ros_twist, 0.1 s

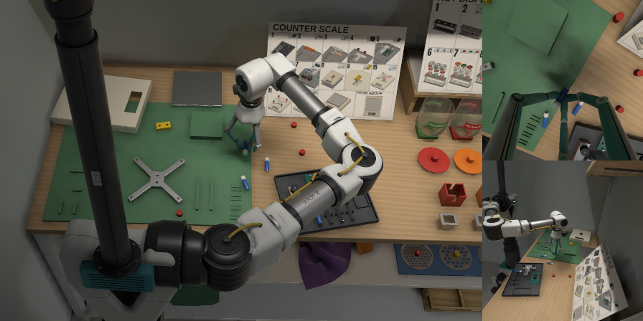R 572 -242 842, 0 0 -100, 2 -100 0, 7, tips 0 -14 198, 3 7 196, -5 7 196. Base. Camera -440 -217 2161, 59 -1 -81, 5 -100 5

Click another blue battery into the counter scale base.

twist: {linear: {x: -0.031, y: -0.033, z: 0.072}, angular: {x: 0.00, y: -0.01, z: -0.42}}
gripper: {position: 0.022}
thumb: {thumb_x: 0.000, thumb_y: 0.000, thumb_z: 0.000}
index: {index_x: 0.000, index_y: 0.000, index_z: 0.000}
middle: {middle_x: -0.009, middle_y: 0.010, middle_z: 0.002}
cmd_vel: {linear: {x: 0.000, y: 0.000}, angular: {z: 0.00}}
